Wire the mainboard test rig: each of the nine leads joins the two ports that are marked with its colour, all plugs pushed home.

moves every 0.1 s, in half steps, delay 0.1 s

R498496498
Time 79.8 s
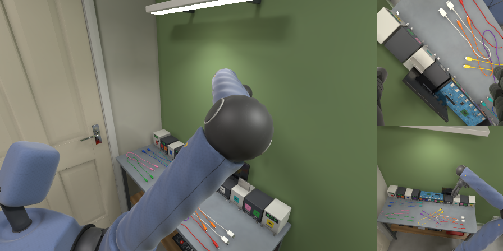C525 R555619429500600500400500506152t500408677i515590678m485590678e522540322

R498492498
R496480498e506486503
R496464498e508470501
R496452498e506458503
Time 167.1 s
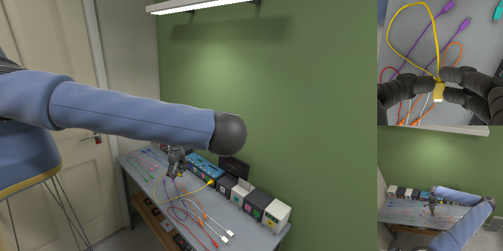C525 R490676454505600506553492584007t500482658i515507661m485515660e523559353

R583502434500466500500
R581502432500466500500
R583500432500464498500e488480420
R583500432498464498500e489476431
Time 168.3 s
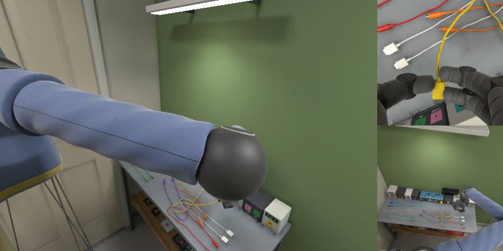C525 R546679409499600506477494597006t500482658i515507661m485515660e516549310

R583500432498464498500e497488490
R583502434498466498500t500522486i500482488m500482490e498494496
R579504436498466498500e502502504
R577508440500468498500e503502508
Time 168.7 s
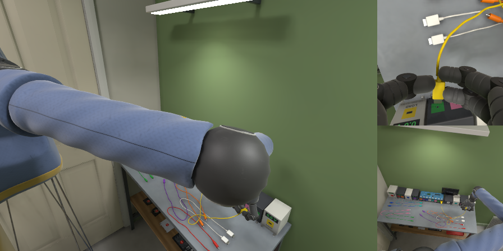C525 R565680395498600506452494588006t500482659i515507661m485515660e514547306

R569520455500474498500
R557532470498480498500
R539540490498488498500
R526546505
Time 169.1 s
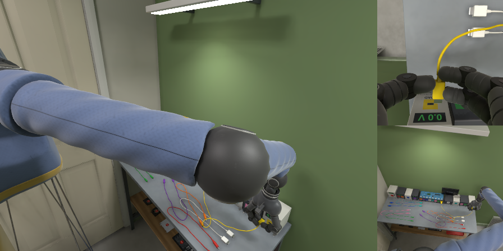C525 R582686384496600505434494575006t500482659i515507661m485515660e516549312

R517548514
R515546514500498498500
R514530516500498498500
R512512515
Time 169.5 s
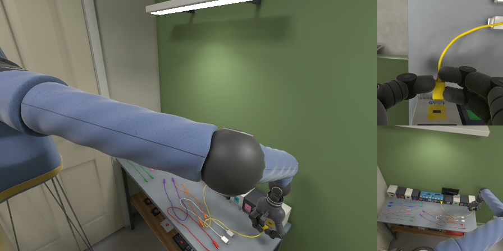C525 R586696386496600505433494574006t500482659i515507661m485515660e518554318

R507502511
hold
hold
hold
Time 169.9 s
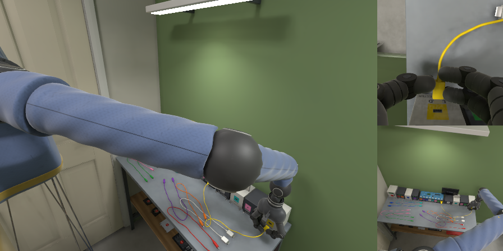C525 R588698388497600505433494574006t500482659i515507661m485515660e519556322

R503496506500500500500
R509498511498498502500
R511498513
R509498511498498502500
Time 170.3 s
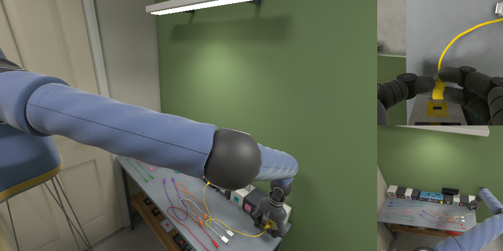C525 R589698389496600504433494574006t500482659i515507661m485515660e519556325

R505498507
R505496507
R506494505
R505496507
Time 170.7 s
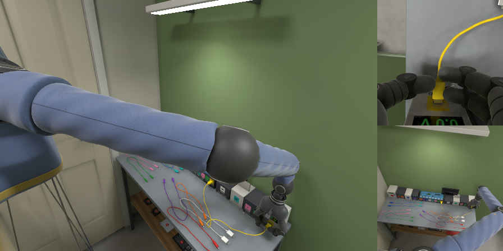C525 R592699391495600503432494573006t500482659i515507661m485515660e520557329

hold
hold
hold
R503494506500502500500
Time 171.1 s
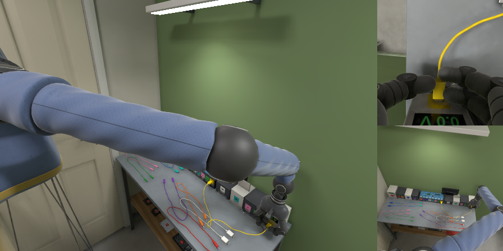C525 R592699391495600503432494573006t500482659i515507661m485515660e520557330

R505494509500502502500
R507494511500502502500
R507494511498502502500
R507494509
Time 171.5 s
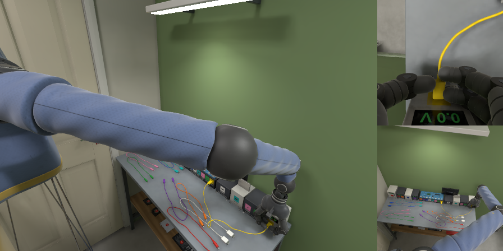C525 R593699392494600503433494574006t500482659i515507661m485515660e521558332

R509494511500502500500
R509496511500502500500
hold
hold
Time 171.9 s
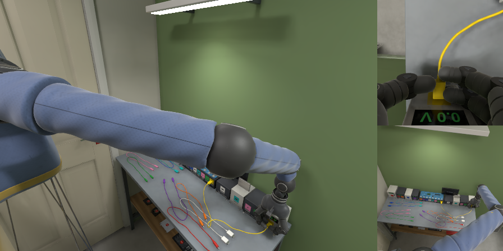C525 R593698392493600502434494575006t500483659i515507661m485515660e521559335

R504494504
R500494500i500481488m500481490
R498494500t500516490i500488492m500486493
Rt500505496i500502497m500497497
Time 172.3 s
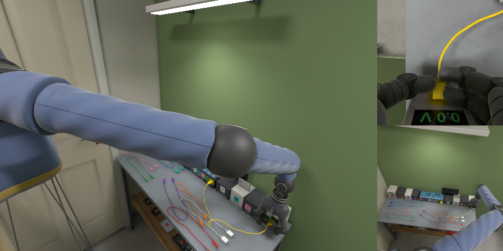C525 R593698392493600502434494575006t500482659i515507661m485515660e521558334

Rt500497500i500512499m500504500
Rt500496501i500513500m500505500
Rt500495501i500512501m500504500
Rt500497500i500505501m500503500
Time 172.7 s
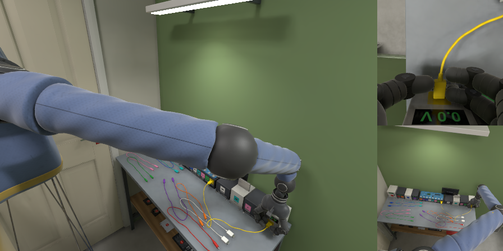C525 R593698392493600502434494575018t500479659i515519660m485519660e521558333

Rt500499500i500501500m500503500
R496492502
R492476497t500501500
R483460490500502498500
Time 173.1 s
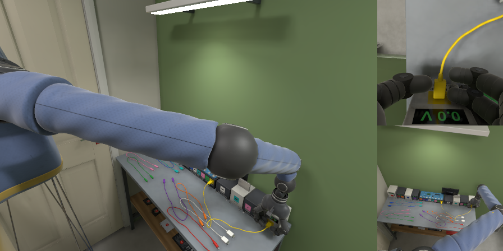C525 R593697392493600502434494575021t500478659i515520660m485521660e521557332

R458454482498504496500m500499500e493474449
R430460481498508496500e487474432
R409474509500516498500e486486444
R399488540500524500500m500499500e491500473
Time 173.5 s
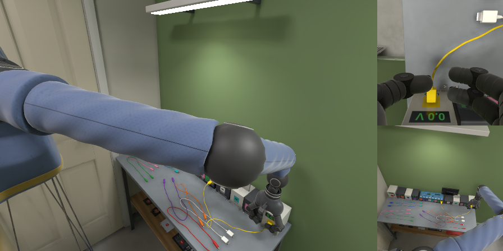C525 R583690389497600502437496578020t500479659i515520660m485521660e519552320

R395498560502526502500e498506496
R397500564502528502500
R397498564502528502500
R395496562504528502500
